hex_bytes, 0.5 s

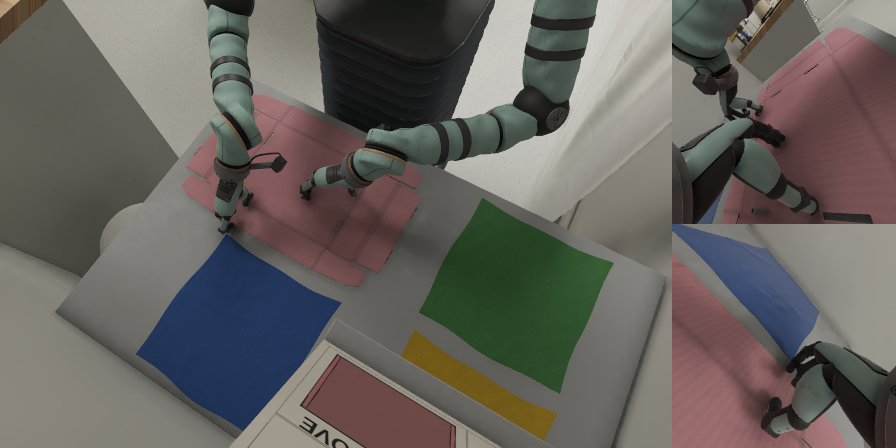R -220 796 332, 4 100 6, -51 7 -86, 25, tips 13 14 90, 14 66 92, 5 37 62. L -35 784 374, -1 100 0, 100 1 -1, 80, tips 13 7 104, 18 -86 105, 3 -85 105. Base. Camera 1598, -3 93 36, 100 3 0

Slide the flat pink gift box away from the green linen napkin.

8077DE806800800800B9B8008008007F77D67F0800800800800800800800800800020800800800800800800800800800800800800
